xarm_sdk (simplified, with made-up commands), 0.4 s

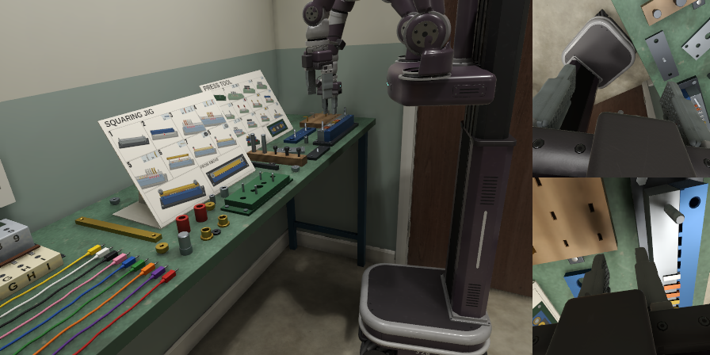R 382 -341 899, -1 1 -100, -97 25 1, 31. L 353 130 1062, -1 -1 -100, 59 -81 0, 94. Base. Camera 168 1292 1263, 29 -88 -37, -96 -28 -8
right.set_servo_cartesian([382.4, -341.3, 898.7, 179.4, 0.5, -104.8])
right.set_gripper_position(278)
left.set_servo_cartesian([352.5, 130.1, 1062.2, 180.0, 0.5, 36.2])
left.set_gripper_position(850)
base.move(0.0, 0.0, 0.0)

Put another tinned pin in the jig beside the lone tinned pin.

right.set_servo_cartesian([448.5, -419.0, 897.0, 178.8, 0.4, -104.5])
left.set_servo_cartesian([352.7, 129.7, 1062.2, 180.0, 0.5, 36.2])
